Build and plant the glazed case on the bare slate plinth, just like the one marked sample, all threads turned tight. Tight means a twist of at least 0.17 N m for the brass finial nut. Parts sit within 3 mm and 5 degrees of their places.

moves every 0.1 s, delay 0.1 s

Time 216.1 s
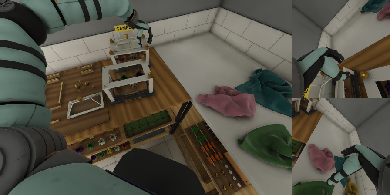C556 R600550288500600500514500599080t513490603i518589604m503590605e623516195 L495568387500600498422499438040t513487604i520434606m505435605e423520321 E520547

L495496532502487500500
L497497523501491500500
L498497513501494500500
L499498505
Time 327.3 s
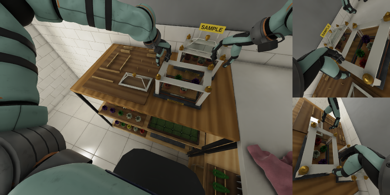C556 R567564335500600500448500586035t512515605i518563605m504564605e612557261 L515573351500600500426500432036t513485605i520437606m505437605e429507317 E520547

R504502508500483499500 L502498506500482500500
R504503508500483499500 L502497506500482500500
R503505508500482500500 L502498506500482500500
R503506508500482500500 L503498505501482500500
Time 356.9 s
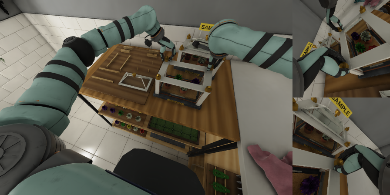C556 R573584349500600499572501569019t513525604i518559606m503556605e601542272 L523584370499600501401499489020t514477605i520445605m506443606e440542328 E520547

R500499500501445501500t500497500i500500499 L500499499500446498500i500498500
R500498499500445501500 L500498498500446499500i500499500
R501498499500446500500 L501498499500446500500t501501500i500501500
R502498500501446501500m500499500 L501498499501445500500
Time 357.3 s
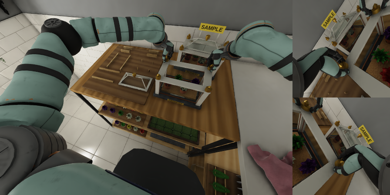C556 R573584349501600499496501600025t513522604i518560606m503559605e612549263 L523584370500600499441499419023t514478605i520443605m506441606e439530327 E520547

R501499500501446501500 L500498499501445500500t500501500i500501500e547481494
R499499500500446501500 L499498500501445500500
R499498499500447500500t500503500i500497500m500497500 L499498500500446501500t498496500i500501501m499505500
R498498499500452500500t500504500i500495500m500495500 L499498499500451501500t499497499i500499500m499503499
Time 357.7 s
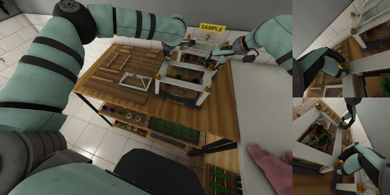C556 R573584349500600499424500565024t513521604i518560605m503558605e607554267 L523584370501600500521500402024t514479605i520444605m506441606e457522324 E520547

R498498500500456500500t500504500i500495500m500495500 L499498498501456501500t500493498i500502499m499505498
R498498499500467499500t500499500i500495500 L499498498501468501500t501489497i499504499m500505498
R497498497500485498500t500503499i500498499m500500499 L499498498500485501500
Rt500508498i500496499m500499499 Lm500506498
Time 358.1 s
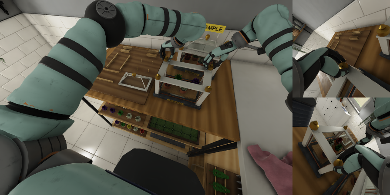C556 R573584350498600500400498506019t513523605i518556606m503553605e589548279 L523584370501600500575500434018t513476604i520445604m505444605e476523319 E520547

Rt501513497i499495498m500499499 Li500503499
Rt501512497 Lt500495499i500502500m500504499
Ri500494498m500497499 L499498498
R498498498500503500500 L499498498500503500500
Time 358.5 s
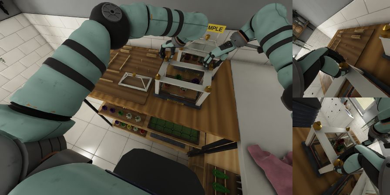C556 R573584349500600500400500503017t513524604i517555605m503553605e588547280 L523584370500600500577500436018t513475604i520445605m505444605e477523318 E520547

R499498498500518500500 L498498498500517500500
R499498497500534500500 L498498499500533500500
R499498496501543500500 L499498499500543500500
R499498497501549500500 L498499499500549499500t499493498i499503499m500504498
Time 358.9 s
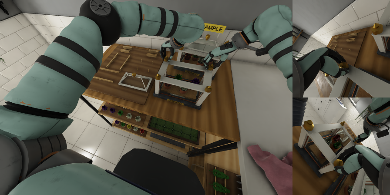C556 R573584349501600499404501529016t512524604i518555605m503552604e598552274 L523584370499600500558501419018t514475604i520445605m506444606e469521320 E520547

R499498498501552500500 L498499498499553499500t499492498m500505498
R498498498501554501500 L498498498500554500500t499491498e452515508
R498498498501554501500 L498499499500554499500i500503499
R499498498501554500500t505510497 L498499499499555499500
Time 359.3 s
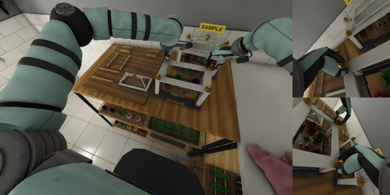C556 R574584349501600499453501588016t511525604i518555605m503553605e611552262 L523584370499600500483500401017t514475604i519446605m506444605e448525325 E520547

R499498498500554500500 L498498499500555499500
R499498499501555500500 L498498500500554499500
R498498499501555500500 L499498500500554499500
R499498499500555499500t504508498i499492498m501496499 L499498500500554499500
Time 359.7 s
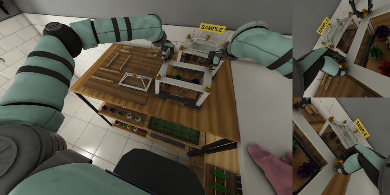C556 R574584349500600499534501594016t512526604i519556605m503554605e609544265 L523584370499600500416499446017t513475604i520446605m506444605e437535327 E520547

R499498499500554499500e461479529 L500499500499554499500
R499497499500553499500 L500499500499553499500
R499497499500535499500t501505499i499495499m500498499 L501498499500535499500t498495498i500502499m500503499
R500497499500494499500t500501500i500499500m499500500 L501499498500494500500t499499500i500501500m500501500
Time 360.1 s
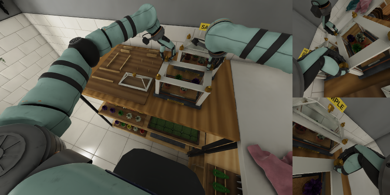C556 R574584349499600500592501539016t513525604i519556605m504553605e594536277 L523584370500600500403500525017t515475604i520446605m506445605e449545328 E520547

R500498499500460499500t500499500i500501500m500501500 L501498498500460501500t499501500i500499500m500499500
R500498498500448499500i501502500m500502500 L500498498500447500500t499501500i500498500m500498500
R500498499500446500500t500498500i500502500m500502500 L500499498500445499500t500501500i500497500m500497500
R500499499500445500500 L500499499500446499500t501501500
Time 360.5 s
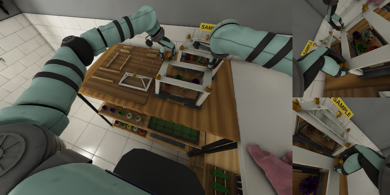C556 R573584349500600500569500572020t513524604i518559605m503555605e602540271 L523584370499600500401499485021t513478605i520445605m506443605e440542328 E520547

R500499499500445500500 L500499499500446499500
R501498500500446501500i500499500 L500498498501446499500
R501498500500446501500i500498500 L500498499501445499500
R500499499500446501500m501499499 L500499500501445500500t500501500
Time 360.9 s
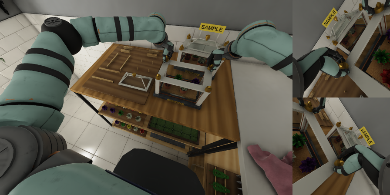C556 R573584349501600499492501600022t513523604i518559605m503557605e612548262 L523584370500600499444499417023t514478605i520443605m506441605e440529327 E520547

R500499499500446501500 L500498500500445501500
R500499500500446501500 L500498499500445501500t499501500
R499499500500448501500t500503500i499495500m500501501 L499498499501447501500t499495500i500503501m500505500
R498499499500453500500t500501500i499498500 L499498499501453501500
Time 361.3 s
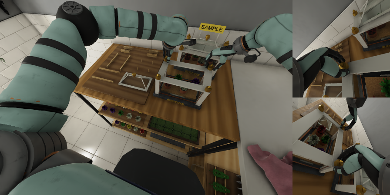C556 R574584349500600500421500561021t513523604i518558605m503556604e607553267 L523584370501600499525499403024t514479605i520443605m506441606e458523324 E520547

R498498499500457499500t500506499i499496499m500499500 L499498498501457501500i500505500m499500500
R498498499500471499500t500510497i500495498m500497499 L499498498501470501500t500497499i499501499m499501499
Ri500494498 Lt501494498i499502499m499504498
R499498497499511498500t500510497i500493498m500497499 L499498498500510500500t502490497i499503499m500507498
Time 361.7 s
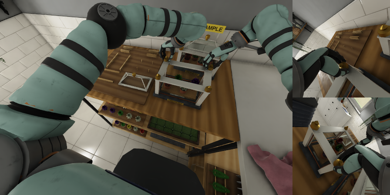C556 R573584350498600501400498505019t514524604i517556605m503556605e589547279 L523584370500600500576500435019t512476605i521446606m505443606e476524319 E520547

R498498497499530498500 L498498498500530500500i499504499
R498498497500540499500 L498498498500541500500i499505499m500507498e463495512
R499498497501547500500 L499499499500547500500t499490498
R499498498501552500500t503510498 L499499499500552500500
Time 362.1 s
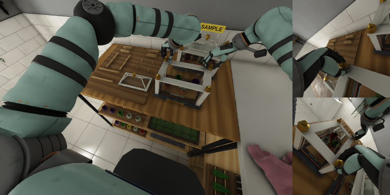C556 R573584349501600500408501540017t511524604i518555605m503554604e601552271 L523584370500600500548500412017t514475604i520446605m505445605e465522322 E520547

R499498498501554500500t504510498 L498499498500554500500t498490497
R499498498501555500500 L498499499500554499500
R498498498501555501500 L498499499499554499500
R499498499501555501500 L498499499499555500500
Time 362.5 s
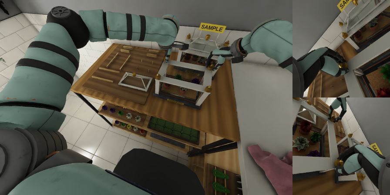C556 R574584349501600499466501594017t511525604i518555605m503555604e612549261 L523584370499600500469500405017t514475604i519446605m505445605e445527326 E520547

R499498499500554500500t505508498m500497499 L498499500500555499500
R499498499500554499500 L499499500500554499500
R499498499501555499500 L499499500500554499500
R499498499501555499500 L499499500499554499500
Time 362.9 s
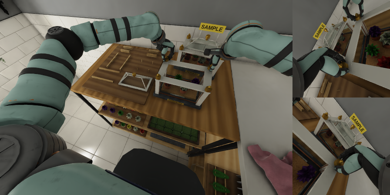C556 R574584349499600499547501588017t512526604i518556605m503554604e607541267 L523584370499600500409499459017t514475604i519446605m505445605e437537327 E520547

R499498499500554499500 L500499500499553499500
R499497499500545498500t502506499i499494499m500499500 L500498499500545499500t498493498i500503499m500504498
R500498499500507498500t500502500i499497500 L501498499500507500500t499497500i500501500m500501500
R501498498500467499500t500499500i499499500m500501500 L501499498500467501500t499501500i499500500m500499500
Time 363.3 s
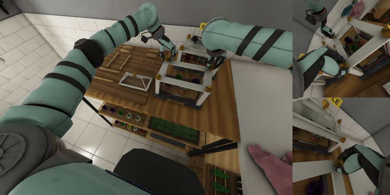C556 R573584349499600500595501531017t513526604i519558606m503554604e592534278 L523584370500600501406500534017t515475604i520446605m505445605e452545327 E520547

R501498498500450499500t500498500i500501500m500501500 L500498498500449500500t499501500i499499500m500498500
R501498499501446499500t500498500m500502500e535519475 L500499499500445499500t500501500i500498500m500498500
R500498500501445500500t500498500i500500499 L500499499500445499500t500502500i500497500m500498500
R500499500500445500500i500500499 L500499498500446499500
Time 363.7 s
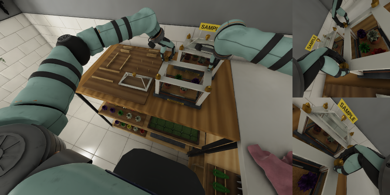C556 R573584349500600499558501582021t513524604i518559606m503556605e605540270 L523584370499600501404499470021t514478605i519444606m505443605e438540327 E520547

R501499499500446500500 L500499498500446499500i500497500
R502498499501446501500 L500499499500446499500
R501498500501446501500i500499500m501500499 L500499500500445500500
R500498500500446501500t499501500i500499500m501498500 L500499500500445501500t499496500i500503500m500504500e548482495
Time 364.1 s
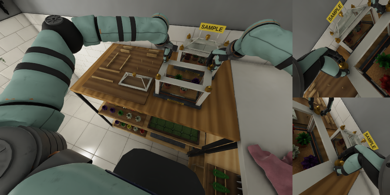C556 R573584349501600499478501598024t513523604i518563605m503557605e613547262 L523584370500600499457500410025t513479605i520442605m505441606e441529326 E520547

R499499499500445501500t499499500i501499499m501496500 L500499499501445501500t500495500i500505500m500506500
R497498497500448501500i502500499m500497501 L499498498501449501500t500499500i500505500
R494498495500467501500t500499500i504502500 L498498497501469501500t502497500i500501500m500502499
R493497494500491500500t500504499i506498500m500501500 L498498496501493501500t504492498i500501499m500503498
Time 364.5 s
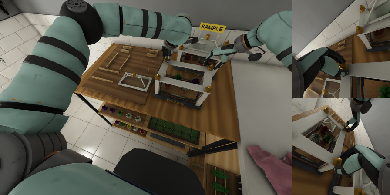C556 R574584350500600500415500553028t513522604i512571605m503554605e604551268 L523584370501600499536499407021t510479605i520445605m505444606e461522322 E520547

R493497493500519499500t501509498i506496500m500500499 L497499496501521501500t504487497i500502499m500503498
R494497493499541499500t501511497i506494500m501499499 L497499497500543500500t504487497i500503499m500504498
R496497495499551500500 L497499498500552500500t501488497i500504499m500506498
R496498498500553500500t504509498 L498499499500554500500i499505499
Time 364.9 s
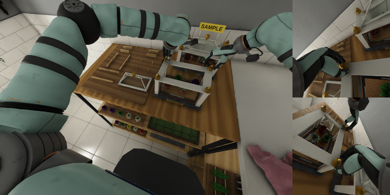C556 R574584349501600500431501572024t510525603i515570605m503554604e609551264 L523584370500600500512500401018t513476604i520445605m505445605e454523324 E520547

R496498499501553500500m500499500 L498499500500555500500t498491498
R496497500501554500500t505509498 L498499500499555499500
R496497501501555500500 L497499500499555499500
R496498501501555500500t506510498i500498500m500498500 L497499500500555499500
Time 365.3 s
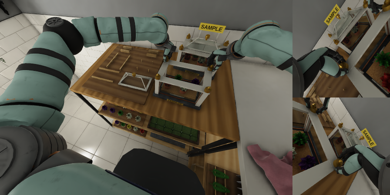C556 R574584349500600499505501600020t507525603i518564605m504553604e612543262 L523584370499600500435499424018t511476604i520446605m505445605e438532327 E520547

R497497501501554499500 L498499501500554499500
R497497502501554499500 L498499500499554499500
R497497503500554499500 L498499500499553499500t497491497
R497497503500551498500 L499499501500550499500
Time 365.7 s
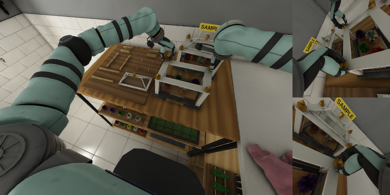C556 R574584349499600500577501564018t505527603i518563605m504552604e600536273 L523584370499600501400499497017t513475605i520446605m505445605e442544328 E520547

R498497502501533498500 L499499500500532500500t495492497
R499496502501512498500t511508499m500497499 L499500499500512500500
hold
hold
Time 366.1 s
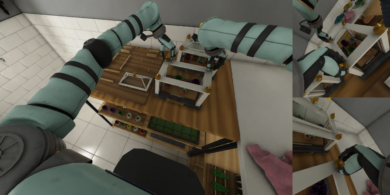C556 R573584349499600500598501520017t504528603i518562605m503553605e588532280 L523584371501600501411500545017t513476604i520446605m505445605e457545327 E520547

R499497503t508506499m500497499
Rt503502500m500499500
Rt500499500m500501500
Rt500499500i500502500
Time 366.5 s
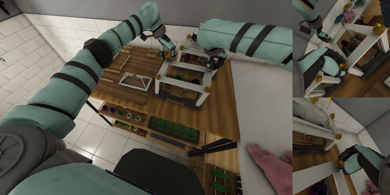C556 R573584349500600500598500520018t504527603i518562605m503554605e588532280 L523584371500600501410500545017t513476604i520446605m505445605e458545327 E520547

Rt501498500i500503500m500502500
Rt501498500i500504500m500502500
Rt503494500i500505500m501506499
Rt506490501m501508499
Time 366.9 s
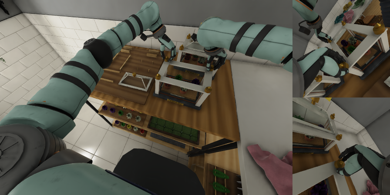C556 R573584349500600500598500520024t503524603i518565605m503557606e588532280 L523584370500600501410500545017t513475604i520446605m505445605e458545327 E520547

Rt508491501i500502500
Rt506495501i500499500m500503500
R500498499i500497500 L499499499
R500493499t502500500i500496500
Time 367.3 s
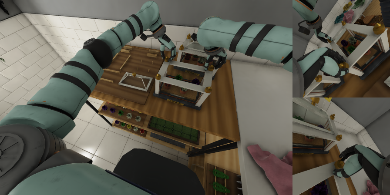C556 R573584349500600500598500520038t510515604i518568605m504564605e588532280 L523584370500600500410500545017t513475604i520446605m505445605e457545327 E520547

R500488499
R500486499
R500487499
R499492499
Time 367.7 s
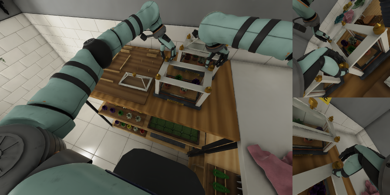C556 R574580349500600500598500520036t512515604i518564605m504564605e588529279 L523584370500600500410500544017t513475604i520446605m505445605e457545327 E520547

hold
hold
hold
R501504497t500504500i500496500m500496500
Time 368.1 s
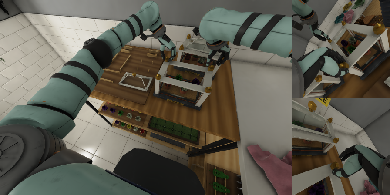C556 R573578349500600500598500520036t512515604i518564605m504564605e588528279 L523584370500600500410500544017t513475604i520446605m505445605e457545327 E520547

R501509495
R501511496i500496500
R500511497t501503500i500499500m500499500
R500506498t500501500i500499500m500499500
